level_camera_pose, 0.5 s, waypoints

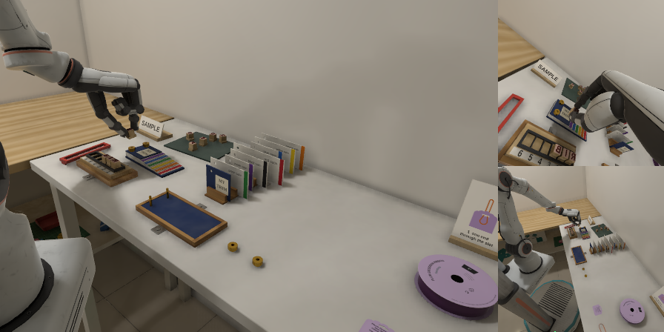R -300 337 884, 25 96 16, 62 -28 73, 0, tips 31 49 177, 29 83 180, 8 57 91, -14 53 84, -30 53 77. Base. Camera 444, 2 44 90, 100 -4 0
R425584471525596516562472573000t500500500i500500500m500500500r500500500l500500500 B500500500

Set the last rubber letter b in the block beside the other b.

R408592460535593510556471578001t501505499i500495499r500500499l501500500
